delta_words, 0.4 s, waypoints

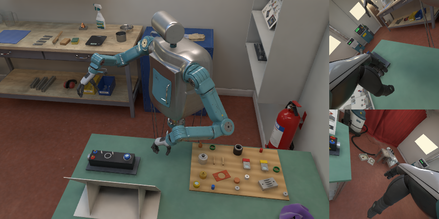R -504 1034 1438, 0 100 0, -83 0 -56, 96, tips 15 -12 123, 21 106 124, 4 106 125. L -30 1152 1022, 0 100 1, 93 0 -37, 42, tips 16 -19 124, 24 -75 125, 6 -75 125. Base. Camera 1283, -1 64 77, 100 1 0

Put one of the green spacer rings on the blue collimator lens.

R right 0 tipaway 0 L right 142 down 6 near 7 ccw 25 close 1t500500500i500501500m500500500 B500500500
